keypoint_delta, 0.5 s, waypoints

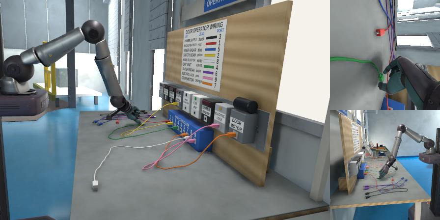R -128 373 1349, 70 69 21, -29 0 96, 16, tips 15 25 125, 15 68 126, 6 43 74, -10 40 66, -21 39 59. Base. Camera 392, 1 21 98, 100 -6 0

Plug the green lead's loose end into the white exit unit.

R501504500502500496499500505t500500500i500500500m500500500r500500500l500500499 B500500500
